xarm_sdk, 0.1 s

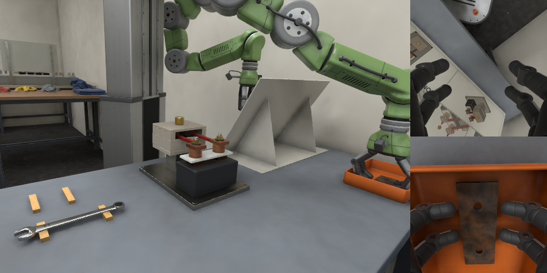R 645 -123 5, 0 0 -100, -79 61 0, 47, tips 19 -32 130, 18 31 131, -18 31 131, -18 -31 130. L 259 179 139, 0 0 -100, -20 98 0, 71, tips 18 44 147, 18 -43 146, -18 -44 147, -18 44 146. Base. Camera 319 -824 271, -21 95 -25, 97 23 5
right.set_servo_cartesian([645.4, -122.8, 5.0, 180.0, -0.1, -127.6])
right.set_gripper_position(317)
right.move_thumb(18.6, -31.7, 130.2)
right.move_index(18.4, 31.4, 130.6)
right.move_middle(-18.4, 31.3, 130.6)
right.move_ring(-18.4, -30.8, 130.5)
left.set_servo_cartesian([258.8, 178.8, 139.1, -179.9, -0.2, -168.4])
left.set_gripper_position(480)
left.move_thumb(18.4, 43.8, 146.6)
left.move_index(18.4, -43.5, 146.5)
left.move_middle(-18.4, -43.8, 146.5)
left.move_ring(-18.4, 43.6, 146.5)
base.move(0.0, 0.0, 0.0)

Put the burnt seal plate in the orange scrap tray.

right.set_servo_cartesian([645.2, -122.7, 7.9, 180.0, -0.1, -127.6])
right.move_thumb(18.5, -32.1, 129.9)
right.move_index(18.4, 31.8, 130.6)
right.move_middle(-18.4, 31.8, 130.6)
right.move_ring(-18.4, -31.1, 130.4)
left.set_servo_cartesian([258.7, 178.7, 139.2, -179.9, -0.1, -168.3])
left.set_gripper_position(485)
left.move_thumb(18.4, 44.0, 146.6)
left.move_index(18.4, -43.7, 146.5)
left.move_middle(-18.4, -43.6, 146.5)
left.move_ring(-18.4, 43.9, 146.5)
